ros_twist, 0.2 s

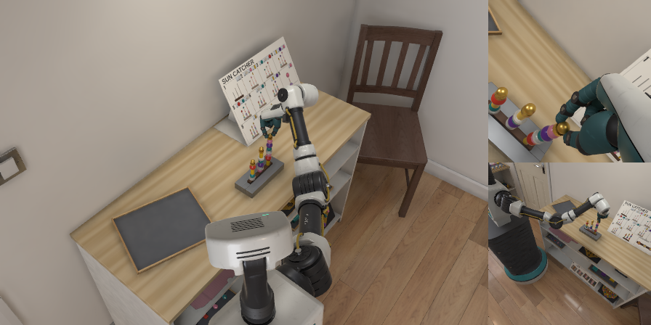R 526 -607 994, 0 1 -100, 95 32 0, 0, tips 5 38 124, 25 55 126, 7 45 71, -10 40 64, -21 40 56. Base. Camera -227 303 2063, 48 -50 -72, -72 -70 0

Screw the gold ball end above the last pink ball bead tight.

twist: {linear: {x: 0.000, y: 0.000, z: 0.000}, angular: {x: 0.00, y: 0.00, z: 0.00}}
gripper: {position: 0.000}
thumb: {thumb_x: 0.009, thumb_y: -0.014, thumb_z: 0.005}
index: {index_x: -0.001, index_y: 0.007, index_z: 0.001}
middle: {middle_x: 0.000, middle_y: 0.000, middle_z: 0.000}
ring: {ring_x: 0.000, ring_y: 0.000, ring_z: 0.000}
little: {little_x: 0.000, little_y: 0.000, little_z: 0.000}
cmd_vel: {linear: {x: 0.000, y: 0.000}, angular: {z: 0.00}}
